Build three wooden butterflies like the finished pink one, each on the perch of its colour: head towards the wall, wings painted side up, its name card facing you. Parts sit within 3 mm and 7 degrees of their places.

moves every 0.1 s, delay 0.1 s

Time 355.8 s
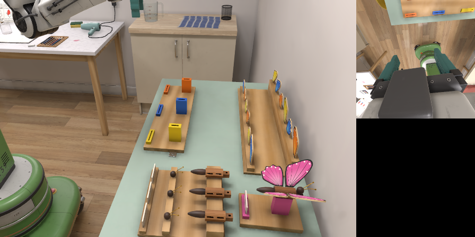C535 R462578533500600500497500400094e461535451

hold
B501496500
B504486500
B507473500
B510461501
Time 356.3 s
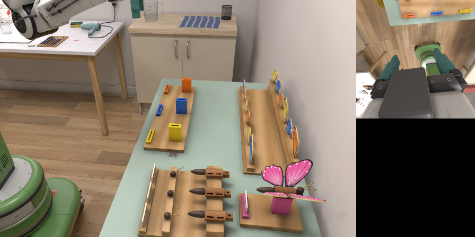C535 R463578529500600500497500400094e462535449

B512451501
B513446500
B514444500
B514445501
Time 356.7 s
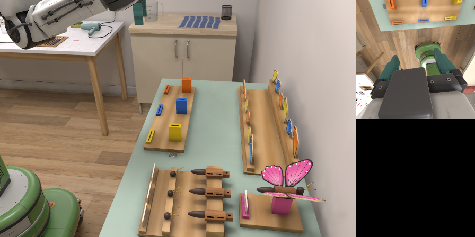C535 R468578506500600500497500400094e466535428

B513450501
B510459500
B507470500
B504483500
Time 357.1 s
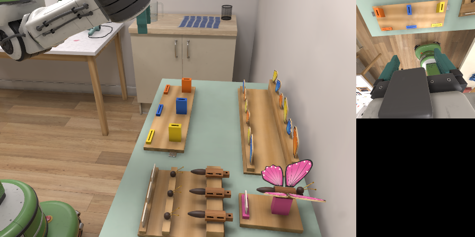C535 R473578486500600500498500400094e471535406

hold
hold
hold
hold
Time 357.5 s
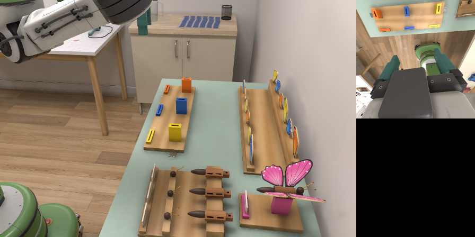C535 R473578484500600500498500400094e472535402

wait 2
R500499500
R500495500e500495500
R500488500e500489500
R499483500e500483500
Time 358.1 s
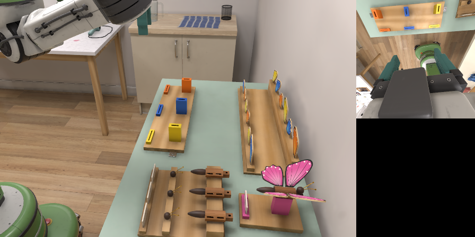C535 R473577483500600500498500400094e472534402

R499478500e500479500
R500474500e499476500
R500474500e499477500
R500478500e500479500
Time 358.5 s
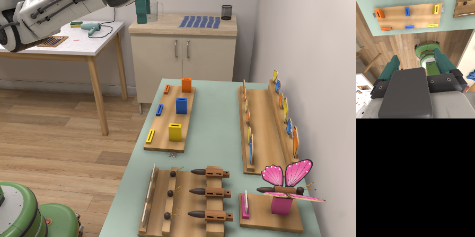C535 R473568483500600500498500400094e472525402

R500479500e500479500
R500479500e500480500
R499481500e500481500
R499482500e500481500
